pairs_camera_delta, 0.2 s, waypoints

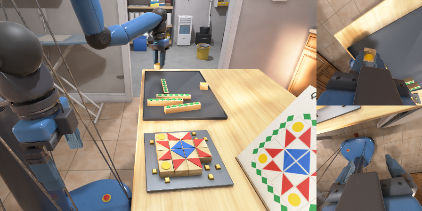R -185 112 385, 9 85 52, 2 52 -85, 94. L 3 -225 1008, 0 85 52, 80 31 -51, 34. Base. Camera 406, 1 -85 -52

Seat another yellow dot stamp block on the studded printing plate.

R: position x=+0 y=+0 z=+0 | L: position x=+9 y=+10 z=-42 rotation rx=-0.1 ry=+2.3 rz=+1.8 grip=-12 | base forward=+0 left=+0 turn_left=+0.0
